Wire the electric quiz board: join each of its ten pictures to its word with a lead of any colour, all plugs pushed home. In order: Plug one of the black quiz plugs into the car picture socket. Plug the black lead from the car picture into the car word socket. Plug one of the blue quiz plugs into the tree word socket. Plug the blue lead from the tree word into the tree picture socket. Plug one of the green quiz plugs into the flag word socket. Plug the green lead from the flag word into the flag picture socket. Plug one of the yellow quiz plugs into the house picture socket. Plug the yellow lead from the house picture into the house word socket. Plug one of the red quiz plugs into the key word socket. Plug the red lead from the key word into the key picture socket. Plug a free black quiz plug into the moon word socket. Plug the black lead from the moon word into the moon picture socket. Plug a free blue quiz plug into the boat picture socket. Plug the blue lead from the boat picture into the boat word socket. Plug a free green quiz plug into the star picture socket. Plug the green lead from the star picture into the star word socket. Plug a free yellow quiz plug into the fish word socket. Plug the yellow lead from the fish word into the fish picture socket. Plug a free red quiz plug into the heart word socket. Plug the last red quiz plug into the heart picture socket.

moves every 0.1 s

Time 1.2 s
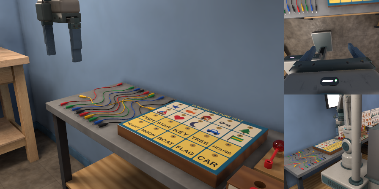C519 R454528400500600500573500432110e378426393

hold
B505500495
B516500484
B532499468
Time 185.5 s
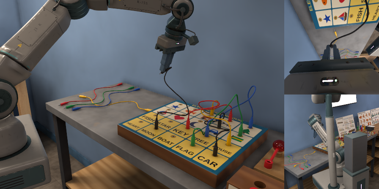C519 R523555475482597518430500429010e446493461

R529496461488494487500e506504500
R529498461487494487500e504505502
R529498461487493486500e503504502
R529498461488493486500e503502500
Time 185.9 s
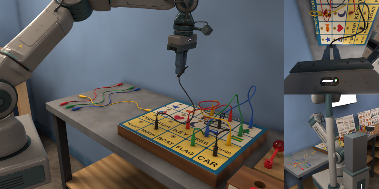C519 R536553459500600500437500422010e448495461

R528500461489494486500e501501501
R527501462489494486500e500501502
R524507467489493485500e496501506
R520516473489493485500
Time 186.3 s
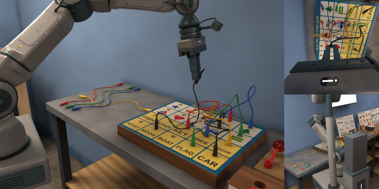C519 R547555444521597486445500416010e448495462

R514526481490494485500
R509535488491494485500
R504537493491493484500
R500534496491493485500
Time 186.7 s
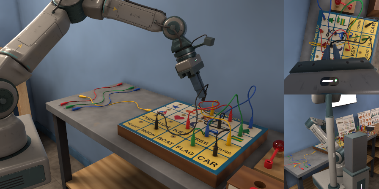C519 R551568439544587477454500411010e443496468

R498529499493495487500
R498525500495497491500
R498519500497498494500
R498513501
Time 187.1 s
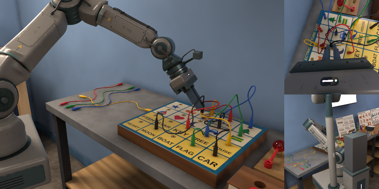C519 R550577438555579474458500409010e439498472

R499507501
hold
R500501500
hold
hold
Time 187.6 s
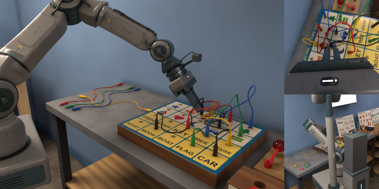C519 R550578439555579474458500409010e439498472

R499503500
R498505500
R499507500
R499507500
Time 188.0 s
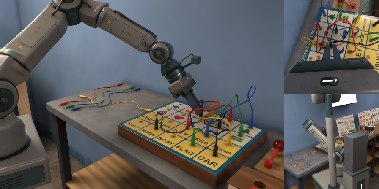C519 R550581439555579474458500409010e439499473

R500506500e501504503
R500504500
hold
hold
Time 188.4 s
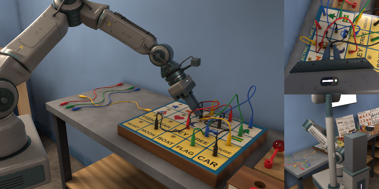C519 R550582439556579474458500409010e440500473

hold
R499504500
R499508500
R500511500
R500512500
